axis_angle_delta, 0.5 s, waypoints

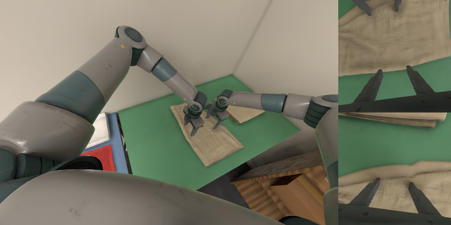R 611 -171 19, 0 0 -100, -79 -61 0, 84. L 478 -22 92, 0 0 -100, -78 -62 0, 70. Base. Head 14 54. Camera 127 17 737, 56 14 -82, 25 -97 0

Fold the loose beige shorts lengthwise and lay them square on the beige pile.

right position: 1.1 -1.4 -0.2
base: 0.0 0.0 0.0
